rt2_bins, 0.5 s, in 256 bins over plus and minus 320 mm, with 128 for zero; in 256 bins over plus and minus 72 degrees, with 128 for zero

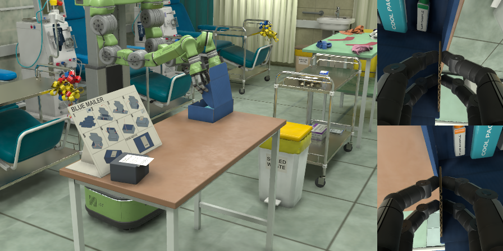R 666 -58 166, 41 3 -91, -1 100 3, 0, tips 19 -6 146, 18 8 146, -18 8 146, -18 -7 146. L 641 145 165, 41 8 -91, -25 97 -3, 0, tips 18 6 146, 18 -8 146, -18 -8 146, -18 7 145. Base. Camera 2085 -2026 794, -58 75 -32, 79 61 0

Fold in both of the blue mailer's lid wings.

0 115 126 113 135 80 125 255 128 128 128 128 128 128 128 128 128 128 128 128 114 126 113 134 80 127 255 128 128 128 128 128 128 128 128 128 128 128 128 128 128 128
